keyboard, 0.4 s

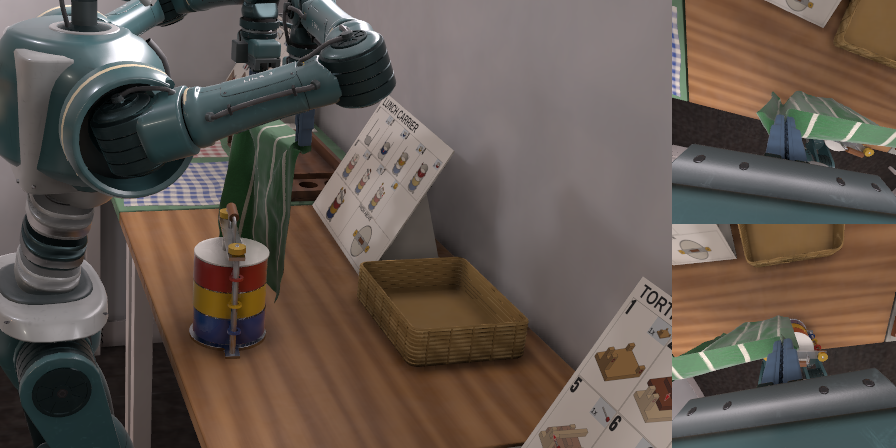R -15 481 1655, 1 100 2, 39 1 -92, 2. L -106 484 1855, 1 100 0, 37 -1 -93, 2. Base. Camera 1668, 3 35 93, 100 -8 0

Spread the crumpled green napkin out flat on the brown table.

R> x2 B -2 61 3.3
